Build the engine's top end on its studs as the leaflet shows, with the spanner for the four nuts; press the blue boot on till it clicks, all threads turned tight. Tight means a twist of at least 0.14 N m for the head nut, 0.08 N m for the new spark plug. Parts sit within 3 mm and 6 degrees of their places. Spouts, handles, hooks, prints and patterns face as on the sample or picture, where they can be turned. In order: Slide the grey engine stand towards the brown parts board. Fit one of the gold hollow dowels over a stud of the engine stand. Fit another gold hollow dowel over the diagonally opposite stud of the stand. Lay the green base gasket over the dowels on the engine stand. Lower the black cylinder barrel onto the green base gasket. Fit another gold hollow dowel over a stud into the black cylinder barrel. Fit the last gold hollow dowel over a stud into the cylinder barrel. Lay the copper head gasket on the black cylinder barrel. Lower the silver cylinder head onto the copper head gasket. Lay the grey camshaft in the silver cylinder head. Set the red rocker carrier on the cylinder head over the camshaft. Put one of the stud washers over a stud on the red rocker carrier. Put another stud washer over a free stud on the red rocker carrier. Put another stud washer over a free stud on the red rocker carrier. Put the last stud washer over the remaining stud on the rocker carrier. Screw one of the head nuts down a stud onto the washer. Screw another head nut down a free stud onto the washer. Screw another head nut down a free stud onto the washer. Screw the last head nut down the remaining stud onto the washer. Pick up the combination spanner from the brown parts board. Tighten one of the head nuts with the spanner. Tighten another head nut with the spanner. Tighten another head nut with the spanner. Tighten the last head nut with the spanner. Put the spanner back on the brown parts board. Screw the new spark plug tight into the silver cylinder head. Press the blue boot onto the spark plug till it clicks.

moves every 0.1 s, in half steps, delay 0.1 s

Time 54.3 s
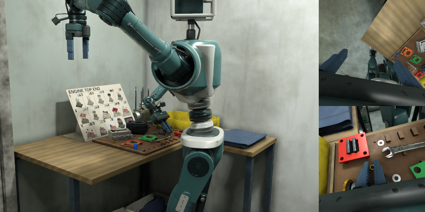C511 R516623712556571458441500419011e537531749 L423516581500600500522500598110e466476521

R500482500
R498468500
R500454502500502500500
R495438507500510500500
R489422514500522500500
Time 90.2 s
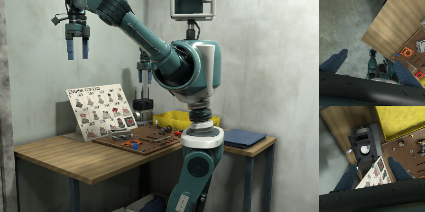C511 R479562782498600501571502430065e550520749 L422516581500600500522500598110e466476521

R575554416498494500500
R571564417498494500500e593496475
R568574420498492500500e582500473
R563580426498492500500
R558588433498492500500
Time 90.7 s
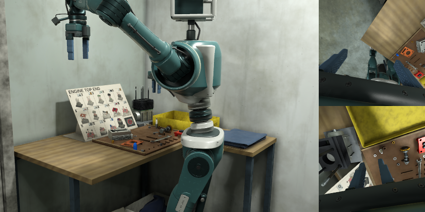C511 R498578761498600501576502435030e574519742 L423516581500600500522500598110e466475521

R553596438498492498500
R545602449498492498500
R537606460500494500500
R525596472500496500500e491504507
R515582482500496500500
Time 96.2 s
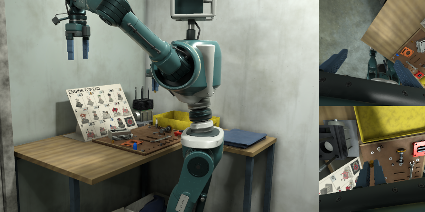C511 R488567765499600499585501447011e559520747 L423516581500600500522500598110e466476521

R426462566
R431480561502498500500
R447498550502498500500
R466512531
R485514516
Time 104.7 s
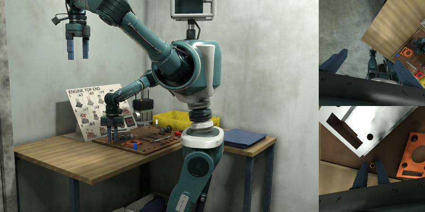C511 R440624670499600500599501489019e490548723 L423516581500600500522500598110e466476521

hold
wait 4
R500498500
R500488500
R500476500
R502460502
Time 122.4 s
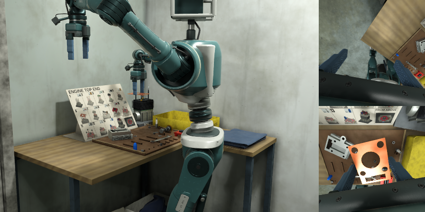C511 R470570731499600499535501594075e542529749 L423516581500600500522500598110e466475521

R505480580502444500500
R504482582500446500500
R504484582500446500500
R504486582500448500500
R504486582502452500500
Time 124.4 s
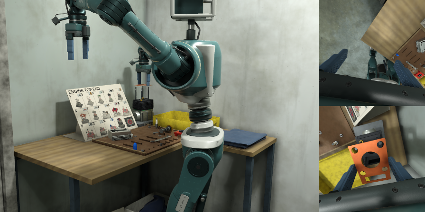C511 R473567793499600500430499571075e532529748 L422516581500600500522500598110e466475521

R500538500
R500546500
R500554500
R500556500
R500554500
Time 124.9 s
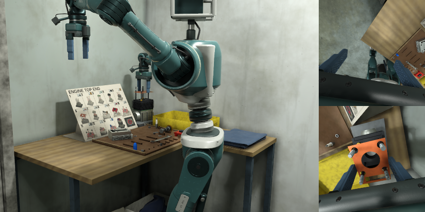C511 R473579793499600500429499571075e533532748 L423516581500600500522500598110e466475521

R498544500
R500534500
R500524500
R500518500
R500510500
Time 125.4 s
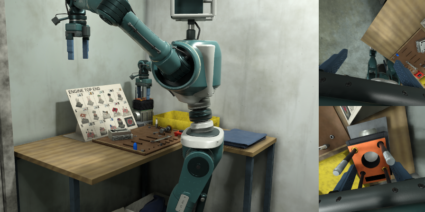C511 R473589793499600500429499571075e533535748 L423516581500600500522500598110e466475521

hold
hold
R500504500
hold
R500506500
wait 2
R500504500500500500531
hold
R500502500
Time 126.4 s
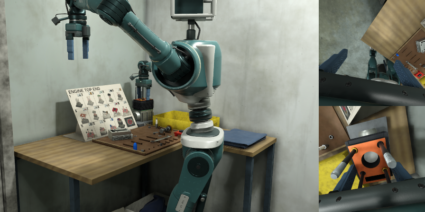C511 R473589793499600500429499571076e533535748 L423516581500600500522500598110e466475521

R500500500
hold
R500496500
R500488500
R500478500
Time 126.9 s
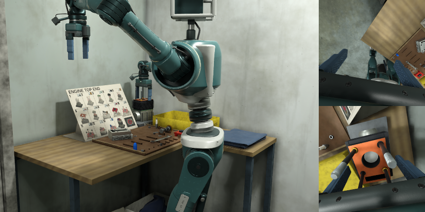C511 R473589793499600500429499571106e534535748 L422516581500600500522500598110e466475521

R500456502
R500434502
R500420500
R499414496
R494418477
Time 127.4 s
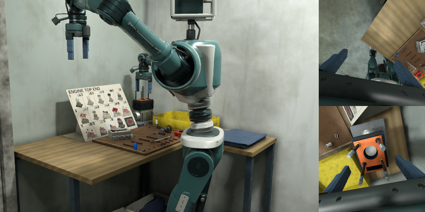C511 R473576793499600500430499571106e533531748 L423516581500600500522500598110e466475521

R484432453
R475460421500504500500
R469488395500506500500
R467508383498508498500
R466520380498510500500e502504500
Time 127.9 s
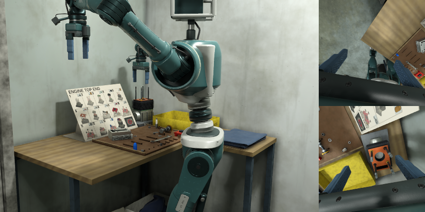C511 R467561774499600501432498573106e535529749 L423516581500600500522500598110e466475521

R463526382498512500500
R465530382498512500500
R465536384498512500500
R465540386498512500500
R467544387498512500500
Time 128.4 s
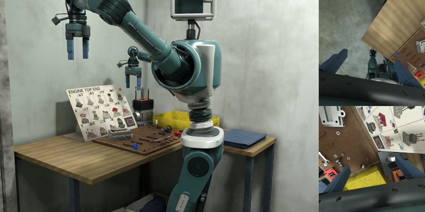C511 R459568746499600501439499579106e532533748 L423516581500600500522500598110e466475521

R468548391498514500500
R468552393500514502500
R467558395500512502500
R471564400498512500500
R472570404498512500500
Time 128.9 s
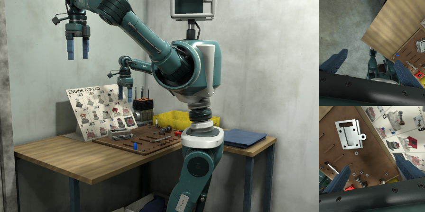C511 R450583714499600500450500586106e517545741 L423516581500600500522500598110e466475521

R474580412500510500500
R477586423500508500500
R483582444500508500500
R490574464
R495560481500502502500
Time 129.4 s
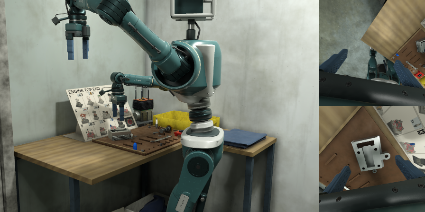C511 R444604694500600500458500591106e508557732 L422516581500600500522500598110e466475521

R497542491
R498520500
R500506500
hold
hold
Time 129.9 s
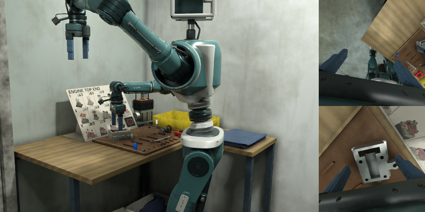C511 R443612692499600500458500591106e509559731 L422516581500600500522500598110e466475521

R500510500
R500518500
R502524500
R502524500
R500524498
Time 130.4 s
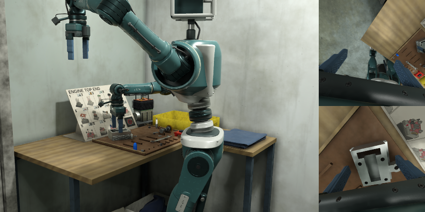C511 R444616692499600500458500591106e509560731 L422516581500600500522500598110e466475521

R498522498500502500500
R500522500
R500522500
R500520500
R500518500
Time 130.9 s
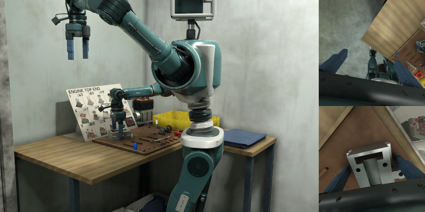C511 R444622692499600500459500591106e510563729 L423516581500600500522500598110e466475521

hold
R500504500
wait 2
R500500500500500500460
R500500500500500500460
R500500500500500500460
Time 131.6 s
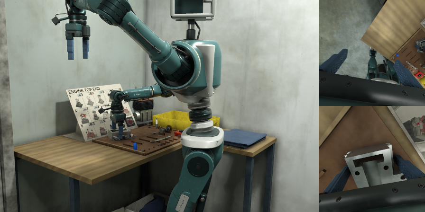C511 R444624692499600500459500591102e510563729 L423516581500600500522500598110e466475521

R500500500500500500460
R500500500500500500490
R500500500500500500490
R500500500500500500490
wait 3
R500498500
R500486500
R500472500
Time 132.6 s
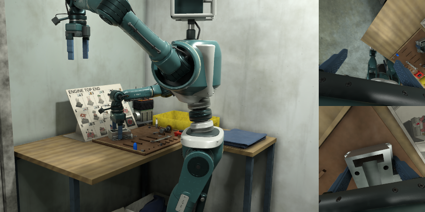C511 R444623692499600500459500591092e510563729 L422516581500600500522500598110e466475521

R500452502
R501436506500504500500
R503414517500518500500
R509402530500534498500
R513402543500546498500
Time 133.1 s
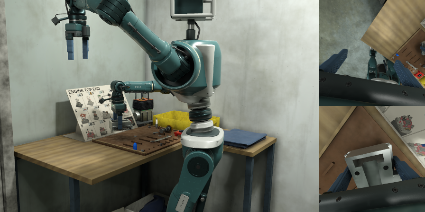C511 R445606695499600499471500596092e511557733 L422516581500600500522500598110e466475521

R518410552500552500500
R518422558500554500500
R518432560500554498500
R518440560500556498500
R518446560502556498500e528460525
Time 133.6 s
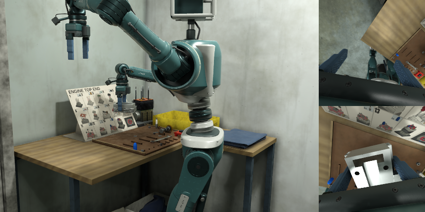C511 R449586711499600499521501598092e517548740 L422516582500600500522500598110e466475521

R520452560502554500500e534456526
R520456562500554500500
R520460560500556498500
R518462560500556498500
R518464560500554500500
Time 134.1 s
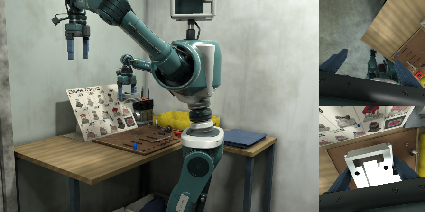C511 R454576727499600500567501574092e526540746 L422516582500600500522500598110e466475521

R520464562500554500500
R522468561500554500500
R520468560500554500500
R520472562500556498500
R521470565500556498500
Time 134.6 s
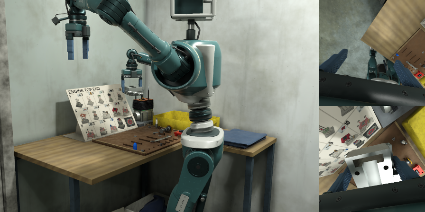C511 R459569744499600500595501531092e533535748 L422516582500600500522500598110e466475521

R521472567500554500500
R523474567500554500500
R523476569500554500500
R524474573500554500500
R523476577500554500500
